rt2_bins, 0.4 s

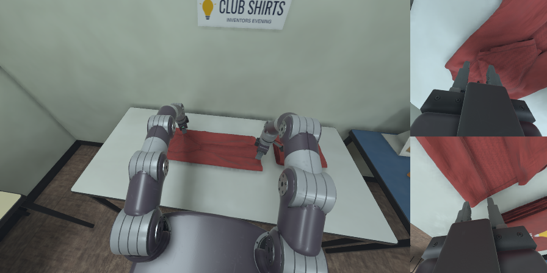R 546 -225 103, 1 0 -100, 95 -30 1, 38. L 676 256 102, 25 2 -97, -81 -54 -23, 39. Base. Camera 21 12 843, 63 9 -77, 15 -99 0

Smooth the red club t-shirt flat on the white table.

0 126 130 131 129 128 122 144 125 128 131 126 130 136 149 128 128 128
